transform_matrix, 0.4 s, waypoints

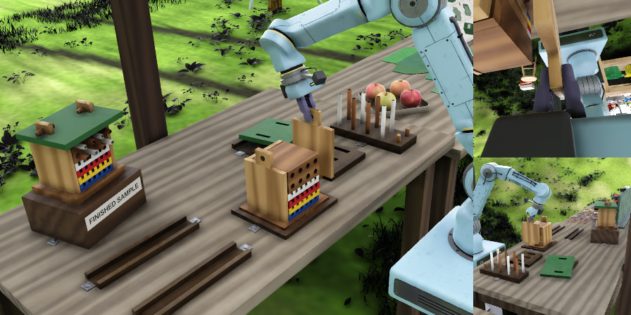R 476 109 207, -42 0 -91, 0 -100 0, 12. Base. Camera -293 1087 771, 64 -61 -47, -71 -70 -8
matrix: 0.908 0.000 -0.420 0.476 0.001 -1.000 0.002 0.109 -0.420 -0.003 -0.908 0.207; gripper: 0.012
base: 0.000 0.000 0.000

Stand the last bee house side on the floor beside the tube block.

matrix: 0.904 -0.006 -0.428 0.472 -0.002 -1.000 0.011 0.127 -0.428 -0.009 -0.904 0.195; gripper: 0.000
